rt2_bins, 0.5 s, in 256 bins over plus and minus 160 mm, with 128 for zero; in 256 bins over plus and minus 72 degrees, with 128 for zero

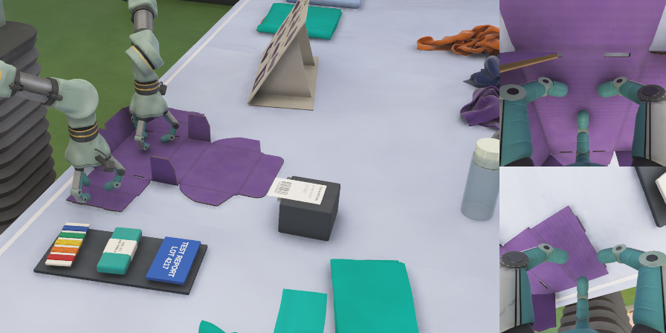R 515 -237 829, 1 9 -100, -89 -45 -5, 46, tips 0 -31 132, 27 15 133, -27 15 133. L 534 51 803, 3 0 -100, 89 46 2, 47, tips 0 31 132, 28 -16 132, -27 -15 133. Base. Camera 1157 -1378 1656, -21 83 -51, 97 26 3

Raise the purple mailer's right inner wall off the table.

0 129 128 110 128 128 128 173 128 128 128 128 128 128 128 128 128 128 128 128 128 128 128 147 128 128 128 128 128 128 128 127 128 128 128 128
